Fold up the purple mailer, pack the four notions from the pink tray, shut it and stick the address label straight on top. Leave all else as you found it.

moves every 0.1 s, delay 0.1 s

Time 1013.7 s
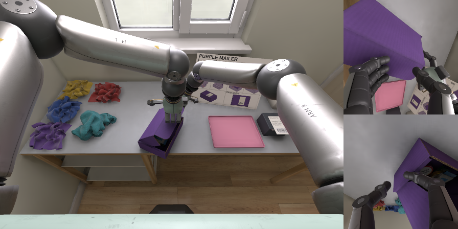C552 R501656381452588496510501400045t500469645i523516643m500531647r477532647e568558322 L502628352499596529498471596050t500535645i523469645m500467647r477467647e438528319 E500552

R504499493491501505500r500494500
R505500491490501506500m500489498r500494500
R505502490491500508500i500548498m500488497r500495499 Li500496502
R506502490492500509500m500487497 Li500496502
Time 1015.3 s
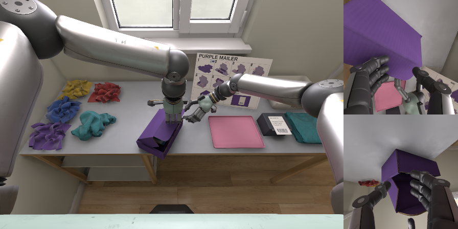C552 R521651369422561486515496401042t500469645i523529647m500528646r477529647e598566311 L502629352499595530498470595050t500535645i523466647m500467647r477467647e437528318 E500552

R499499499500500500500
R499499499t500501500i500499500r500499500 L497501499
R500501493509497500500t500504500i500496500m500496500r500495500
R500502484522493501500t500505500i500495500r500494500 Li500499500
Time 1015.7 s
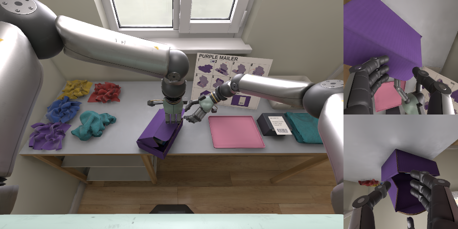C552 R522651368422561486516498401042t500470645i523529647m500528646r477528647e601565310 L502629352499595530498470595050t500535645i523466647m500467647r477467647e438528318 E500552

R501502479528491501500t500505500i500495500m500495500r500494500
R501503478530491501500t500502500i500499500m500499500r500499500e528495483
R500503479530491501500t500509498i500496499m500496500r500495499
R500502480530491501500t500502500i500498500m500499500r500499500
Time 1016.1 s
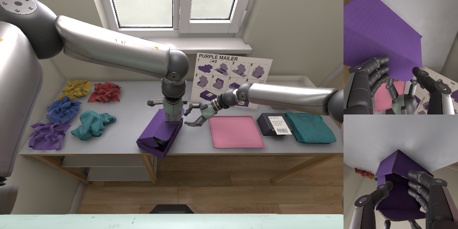C552 R522653361422563503528538412033t500474645i523525647m500524646r477523647e614563301 L502628352499595530498470595050t500535645i523467646m500467647r477467647e437528318 E500552

R500503480529491501500t500504499m500498500r500497499
R499504480528491501500t500499500r500501500
R495504485524492501500i500499500
R491504490518494501500 Li500499501
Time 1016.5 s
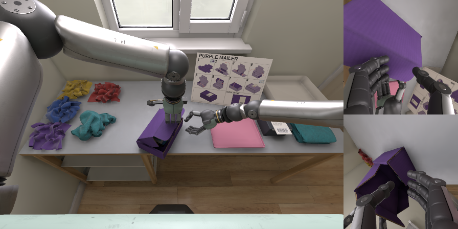C552 R522654353420557518538572441028t500477644i523523647m500522646r477521646e621565294 L502628352499595530498470595050t500535645i523467646m500467647r477467647e437528318 E500552

R485504496511497501500
R479505500506498500500
R479506503502499498500
R482506504499499496500
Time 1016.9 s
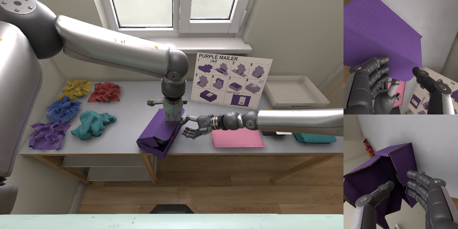C552 R515656352419554523540579455028t500477644i523522646m500522646r477522646e618568297 L502628352499595530498470595050t500535645i523467646m500467647r477467647e437528319 E500552

R487509503496497492500
R492511503494496488500e476488522
R495510502493496486500
R497508501493496486500
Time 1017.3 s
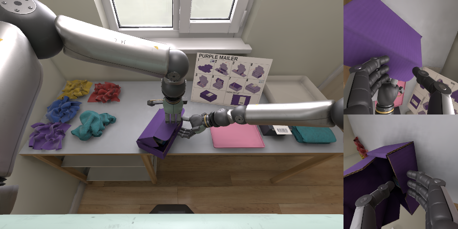C552 R511661354426566515552570452028t500477644i523522646m500522646r477522646e609565305 L502629352499595530498470595050t500535645i523467647m500467647r477467647e438528318 E500552

R499506501494496486500
R499505501494496487500
R498503500496497491500
R498501499498499496500
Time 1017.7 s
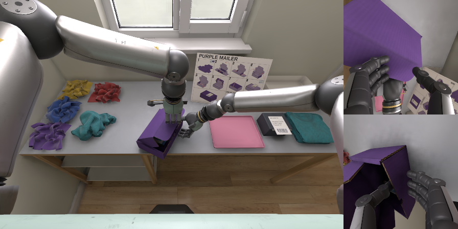C552 R510665354440580504568554449028t500477644i523522646m500522646r477522646e600560311 L502629352499595530498470595050t500535645i523467647m500467647r477467647e438528318 E500552

hold
hold
hold
Rt500503500i500496500m500497500r500496500
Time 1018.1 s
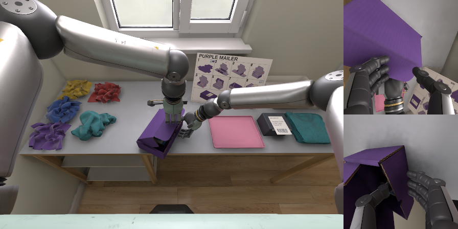C552 R510665354441580503568552449028t500477644i523522646m500522646r477522646e599559312 L502629352499595530498470595050t500535645i523467647m500467647r477467647e438528318 E500552

Ri500495500m500496500r500495500
Rt500504500m500496500
Rt500504500i500495500m500496500r500495500
Ri500495500m500496500r500495500
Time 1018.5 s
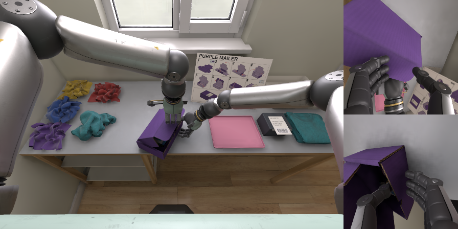C552 R510665354441580503568553449021t500480644i523517646m500518646r477517647e599559312 L502629352499595530498470595050t500535645i523467647m500467647r477467647e438528318 E500552

Rt500503500i500495500m500496500r500495500
Rt500503500i500495500m500496500r500495500
Rt500504500i500495500m500496500r500495500 Li500498501
Ri500497500m500496500r500497500
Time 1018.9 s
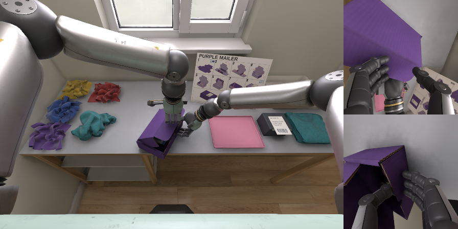C552 R510665354441580503568553449013t500483644i523511647m500514646r477511647e599559312 L502629352499595530498470595050t500535645i523467647m500467647r477467647e438528318 E500552

Rt500499500i500499500m500501500r500499500
Rt500508497i500496498m500497499r500496498
Rt500517492i500491496m500492497r500491496
Rt500526486i500487494m500487494r500487494
Rm500489495
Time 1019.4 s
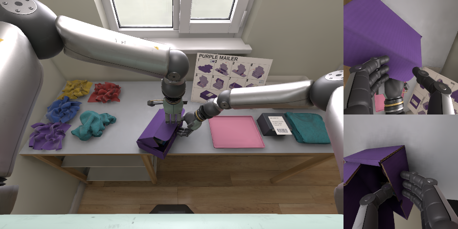C552 R510665354441580503568553449004t500487643i523508645m500508645r477507645e599559312 L502629352499595530498470595050t500535645i523467647m500467647r477467647e438528318 E500552

Ri500487495r500487495
R500499500t500521489i500488495m500492497
hold
Rt500520490m500493498r500488495
Ri500489495
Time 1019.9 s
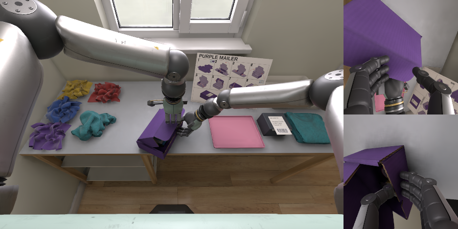C552 R510665354441581503569552449001t500488643i523507645m500507645r477507645e599559312 L502629352499595530498470595050t500535645i523467647m500467647r477467647e438528318 E500552

Rt500519490m500494497r500489495 Li500498500
Rt500518491i500490495m500495497
Rt500517492i500490496m500495498r500490496
R499499499501502500500i500491496 L498500498
R499499497501504500500t500516492 L497500497
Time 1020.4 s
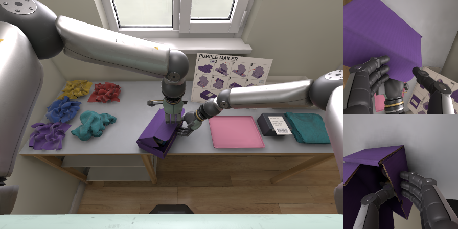C552 R510665353442581504568552448001t500488643i523507645m500507644r477507646e599559312 L502629352499595530498470595050t500535645i523467646m500467647r477467647e438528318 E500552

R499499493501508501500m500496498 L496500494
R500499489500513501500t500515492 L495499491
R499499487500516501500t500515493i500492496r500491496 L494499490m500501500
R498499487501516501500t500514493m500496499 L494499491
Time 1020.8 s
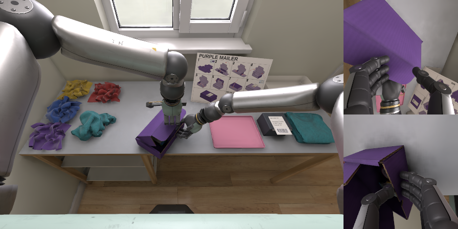C552 R510665350443581515557552436001t500488643i523507645m500507644r477507646e604561309 L500629349499595530498470595050t500535645i523467647m500467646r477467647e436527318 E500552

R498499487501516500500 L494499493m500500501
R497499487500516500500 L494499493m500499500
R497499488500515501500 L494499494
R496499488501515501500e501506498 L494499495
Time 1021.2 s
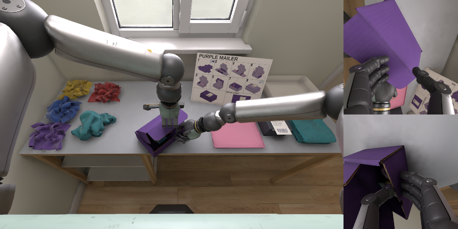C552 R510665345448581526542552426002t500488643i523507645m500507645r477507645e608564306 L498628346499595530498470595050t500535645i523467647m500467647r477467647e434527318 E500552

R495499488501515500500 L494500496
R494499489501516500500 L493500496
R493499489501516500500 L493500497
R493499489501515500500 L493500498m500501500
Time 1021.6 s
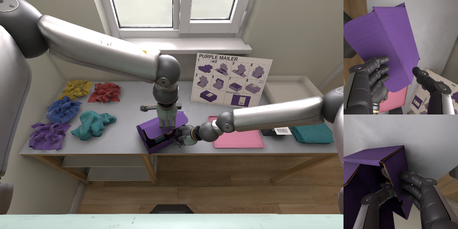C552 R508665341456581538524552418002t500488643i523507645m500507645r477507645e606567306 L496629345499595530498470595051t500535645i523466647m500466647r477467647e431527318 E500552

R493499490500515500500t500513494i500492497m500496498 L493500498
R492499491500516500500 L492500498i500499500
R491499491501516500500 L492500498
R491499491501515500500 L492500499
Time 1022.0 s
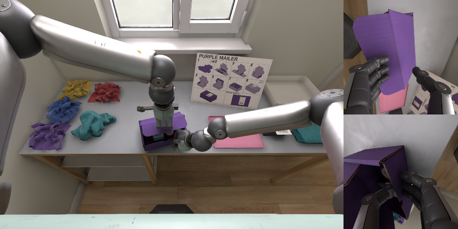C552 R505665337466581547504552414002t500488643i523507645m500507645r477507645e601572308 L493629345499595530498470595050t500535645i523467647m500467647r477467647e428527317 E500552

R490499492501516500500e476513509 L492500499
R490500492501516500500 L492500499
R492499494501511500500 L494499500i500499501
hold
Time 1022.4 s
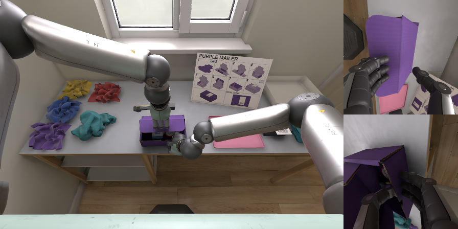C552 R502665335476581553486552415002t500488643i523507645m500507645r477507645e592578311 L490628345499595530498470595050t500535645i523466647m500467647r477467647e426527316 E500552

Ri500491496r500490496 L500500499i500500501
hold
Rt500514494
Li500499500
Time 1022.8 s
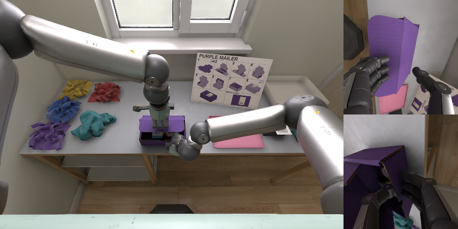C552 R502665335476581554486552416002t500488644i523507645m500507645r477507645e591578311 L490628345499595530498470595050t500535645i523468647m500467647r477467647e426527317 E500552

R500499500
R501499500
R501499500t500513494i500492497m500497499r500492497 Li500498500
Rt500512495
hold
Rt500511495 Li500498500
Rt500507497i500495498m500498499r500495498
Rt500502500i500499500m500499500r500499500
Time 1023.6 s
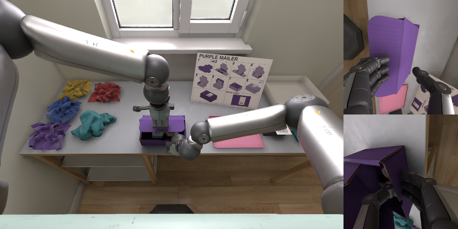C552 R502665335476581554486552416002t500488644i523507646m500507645r477507646e592578311 L490629345499595530498470595050t500535645i523467647m500467647r477467647e426527317 E500552

Rt500499500i500501500m500501500r500501500 Li500498500
hold
Rt500500499i500501500m500501500r500501500
Rt500500499i500501500m500502500r500501500 Li500498500
Rt500497499i500504500m500504500r500504500
Rt500492500i500512500m500509501r500511500
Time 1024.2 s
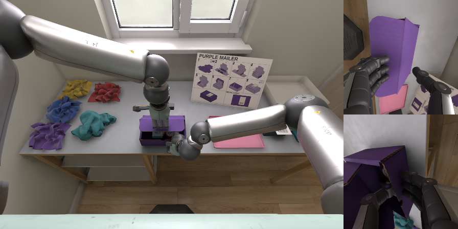C552 R502665335476581554485552416007t500485644i523509646m500509645r477509646e592578311 L490629345499595530498470595050t500535645i523467646m500467647r477467647e426527317 E500552

Rt500487500i500514500m500512501r500513500
Rt500490500m500510501
Rt500495501i500506501m500507501r500506501
Rt500500501
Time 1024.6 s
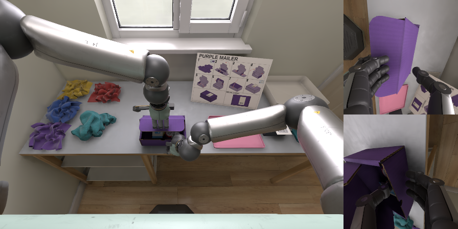C552 R502665335476581554486552416029t500474644i523522646m500521646r477521646e592578311 L490629345499595530498470595050t500535645i523466646m500467647r477467647e426527317 E500552

hold
Rt500501500r500501500
Li500499500
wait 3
Li500500501
R500498499502501500500
R500497499505502500500
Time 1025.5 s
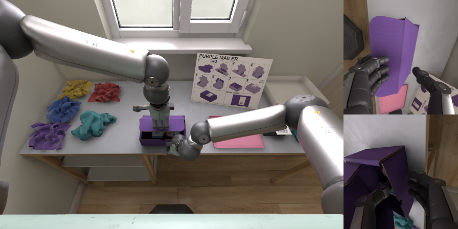C552 R502665335476580555485552416030t500475645i523523647m500522647r477523647e592578311 L490629345499595530498470595050t500535645i523467647m500467647r477467647e426527317 E500552

R500495498510503500500
R500492497515504500500
R501489496517505500500
R502487495517505500500
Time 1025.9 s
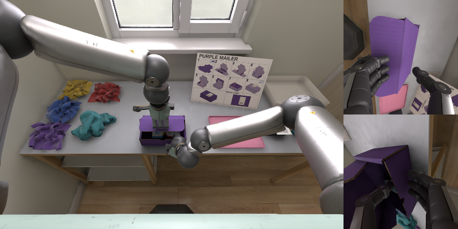C552 R502662335480570569481566427030t500475645i523523647m500522647r477523647e587577313 L490628345499595530498470595050t500535645i523467647m500467647r477467647e425527317 E500552

R503486492514504500500
R506486488510503500500
R513488481503501500500
R519489478496499500500
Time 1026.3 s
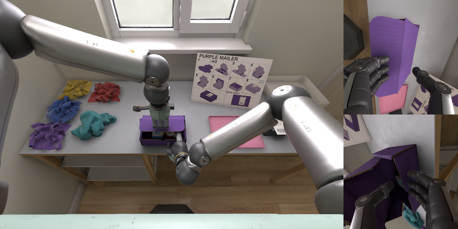C552 R505656331483557581478577441030t500475645i523523647m500522647r477523647e582574316 L490628345499595530498470595050t500535645i523467647m500467647r477467647e426527317 E500552

R525490483492496500500 Li500500499
R525492490491493501500
R518494496492494501500
R514496502494496500500e485446508
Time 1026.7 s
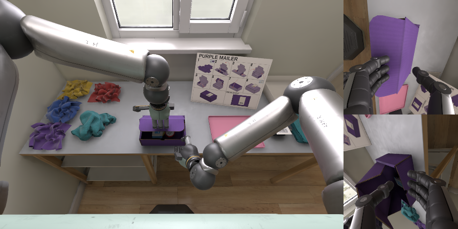C552 R514652324477565573482570431030t500475645i523523647m500522647r477523647e585556318 L490629345499595530498470595050t500535645i523467646m500467647r477467647e425527317 E500552

R512501501494497499500e513475496
R511499502495497500500e546499484 Lm500499500
R513496504496497502500e553508478 Le502498500
R512495505497496502500e538499482
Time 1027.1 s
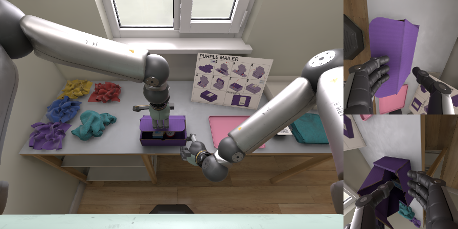C552 R520652325474570566485564425030t500475645i523523647m500522647r477523647e599551313 L490628345499595530498470595049t500535645i523467646m500468646r477468646e426526316 E500552

R509496504497495501500e525491487 Lr500499500
R507497503497495501500e521491488
R512496504494494501500e528487481
R525494510489490502500e548481463 L499499499
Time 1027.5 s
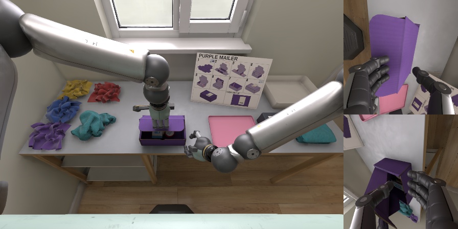C552 R524650327468573560489560421030t500475645i523523647m500522647r477523647e610546306 L490628345499595530498470595050t500535645i523467646m500467646r477467646e426525316 E500552

R535493514486487503500e556484450
R526495508489490503500e536492464
R510497502e509496489
Re500499500
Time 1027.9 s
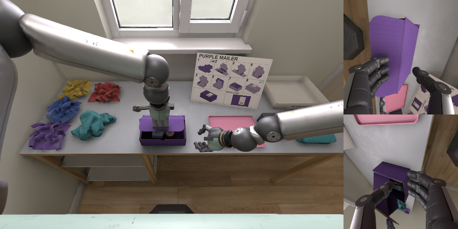C552 R534648331457580542500547412030t500475645i523523647m500523647r477523647e624542292 L490628345499595530498470595050t500535645i523467646m500467646r477467646e425526317 E500552

hold
hold
hold
hold
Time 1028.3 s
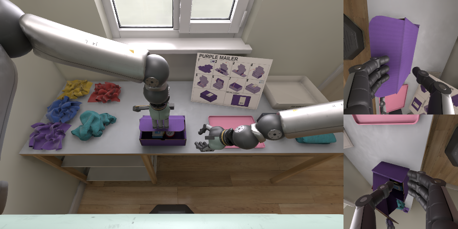C552 R535649331457580542500547412030t500475645i523523647m500523647r477523647e625542292 L490628345499595530498470595050t500535645i523467646m500467646r477467646e426526316 E500552

R499501523494500500500e494503507
R499503548488499501500e488506514 Lm500499501
R499503557485499501500e483511519
R499503558484500501500e478515523
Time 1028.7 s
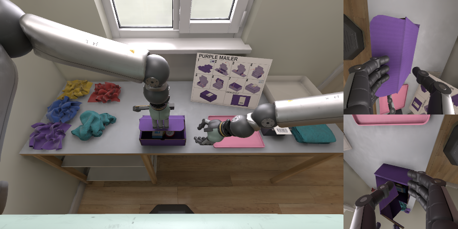C552 R535650348456585530500533406030t500475645i523523647m500523647r477523647e621545297 L490629345499595530498470595050t500535645i523467646m500467647r477467646e426526317 E500552

R500502555485500501500e471511527
R499502555486500501500 Lm500501500
R498502552486500501500
R496503548488500501500
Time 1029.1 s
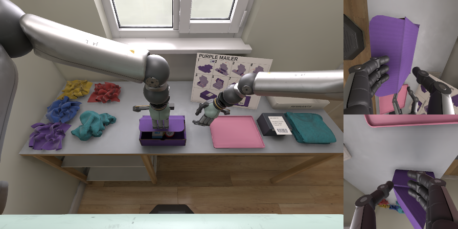C552 R534652371454588509500510400030t500475645i523523647m500523647r477523647e605549309 L490628345499595530498470595050t500535645i523467646m500467647r477467646e426526316 E500552

R488506542491500501500
R479510534494500500500
R470512524 Lm500500499
R463512515
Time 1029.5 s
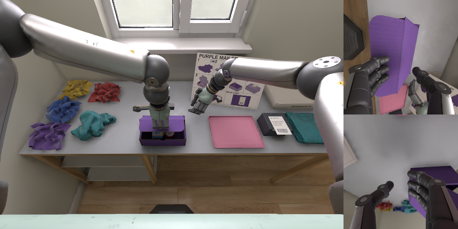C552 R528655385453588499500499400030t500475645i523523647m500523647r477523647e581557318 L490628345499595530498470595050t500535645i523467646m500467647r477467646e426526316 E500552

R460510507
R459507501
R458506499501500500500
R459505498
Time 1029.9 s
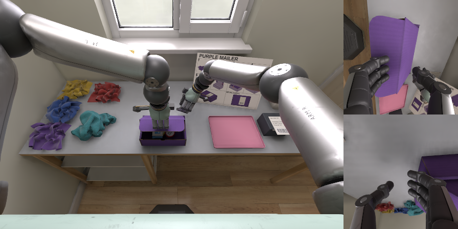C552 R510660388453588499500499400030t500475645i523523647m500523647r477523647e565563320 L490628345499595530498470595050t500535645i523467646m500467646r477467646e426526316 E500552

R474503497
R489501497 Lm500500501
Li500500501
R502498499
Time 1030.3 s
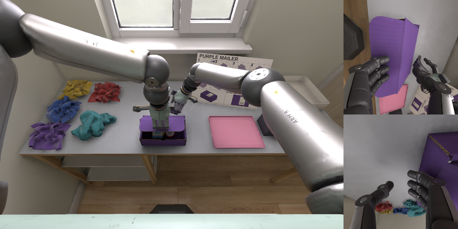C552 R501662388453588499500499400030t500475645i523523647m500523647r477523647e560564320 L490628345499595530498470595050t500535645i523467646m500467646r477467646e426526316 E500552

hold
hold
R500499497 L501504494500501500500
R501499495 L501509489500502500500
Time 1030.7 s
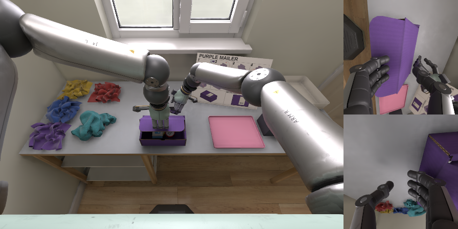C552 R501662388453588500500500400030t500475645i523523647m500523647r477523647e561564320 L490629345499595530498470595049t500535645i523467647m500468647r477467646e426526316 E500552

R501499494 L501513491i500499500m500499500
R500499494 L501516496499501500500
R500499494 L500517501m500498500
R501499495 L500517503i500499500
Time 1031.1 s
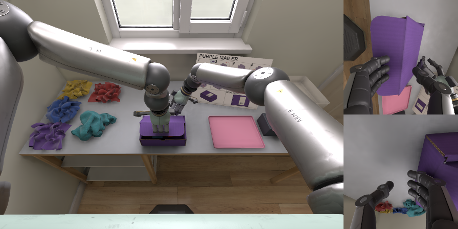C552 R501662386453588500500500400030t500475645i523523647m500523647r477523647e563563321 L490636342500596529500471596050t500535645i523467647m500467647r477467646e427530318 E500552

R501499496 L500517505500500500500
Ri500501500 L500515505
L500509504m500501500r500502500
Ri500503500 Li500502500m500502500
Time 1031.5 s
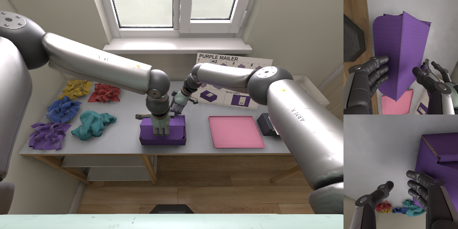C552 R501661386453588500500500400030t500475645i523520646m500523647r477523647e564563321 L490642344500596528501472596053t500535645i523465647m500464647r477464647e428535319 E500552

Ri500504500 Lm500503499r500504500
hold
Ri500505501 L500500501i500503499m500504499r500505500
Ri500506501 L500500502m500504500
L500500504i500503499r500506500
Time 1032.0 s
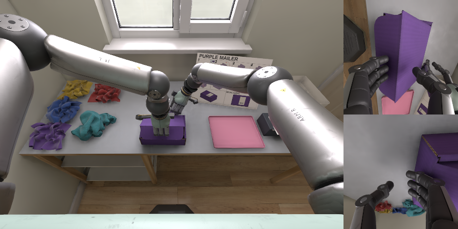C552 R501661386453588500500500400030t500475645i523520646m500523647r477523647e564563321 L490642344500596528501472596051t500535645i523466646m500466646r477465647e427535319 E500552

Ri500507501 L500500506i500503500
L501500507m500504500
L501500507r500507499
Ri500508501 L501500506
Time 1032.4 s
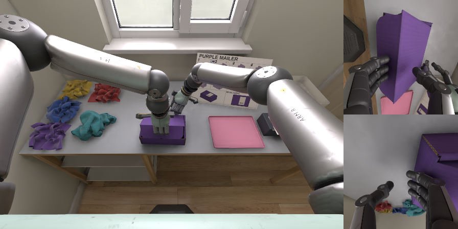C552 R501661386453588500500500400030t500475645i523521646m500523647r477523647e564563321 L490642346500596528501472596051t500535645i523467646m500466647r477465647e428535319 E500552

L501500505m500504500r500508499
Lm500504500
Ri500508501 Lm500504500
Ri500509502 Lm500504500r500508499
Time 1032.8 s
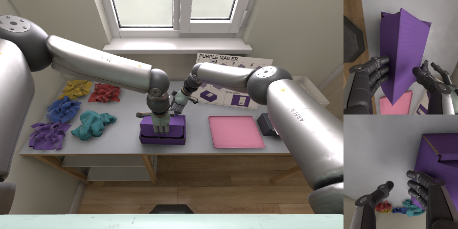C552 R501661386453588500500500400030t500475645i523521646m500523647r477523647e564563321 L490642347500596528501472596050t500535645i523468646m500467647r477466647e428535319 E500552

hold
L500501503i500501501
L500503504i500500501
L501505503
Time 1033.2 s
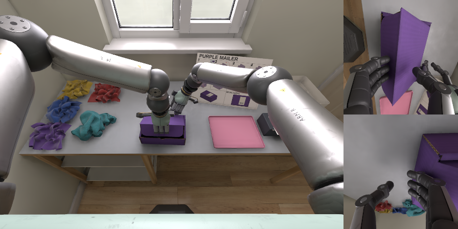C552 R501661386453588500500500400030t500475645i523522647m500523647r477523647e564563321 L490643347500596528501472596049t500535645i523468647m500468646r477467646e428536319 E500552

Ri500509501 L501506502m500502500
L500507501
L500508500i500499500m500501500
L500508500r500505500
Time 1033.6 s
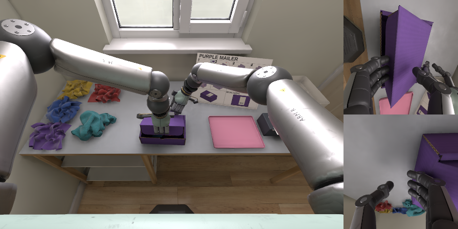C552 R501661386453588500500500400030t500475645i523522647m500523647r477523647e564563321 L490645347500596528501472596049t500535645i523468647m500468646r477468646e428538319 E500552

L500507500
L500505501m500501500
Ri500509500 L500503501r500505500
hold
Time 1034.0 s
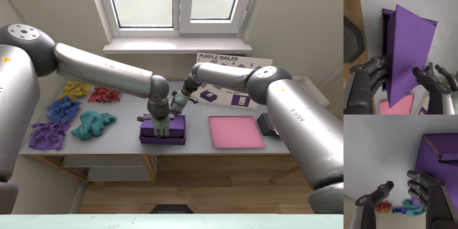C552 R501661386453588500500500400030t500475645i523522647m500523647r477523647e564563321 L490648346500596528501472596049t500535645i523467647m500468646r477467646e428539320 E500552

Lm500501500
Lr500505500
L500502501
L500506499e505502501
Ri500510502 L500509498m500501501
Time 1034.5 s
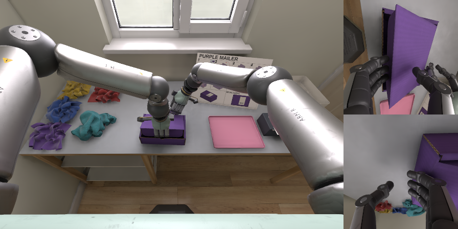C552 R501661386453588500500500400030t500475645i523522646m500523647r477523647e564563321 L490649345500596528501472596050t500535645i523467647m500467646r477467647e429540320 E500552

L500509497r500505500
L500508498
L500504499m500501500
hold
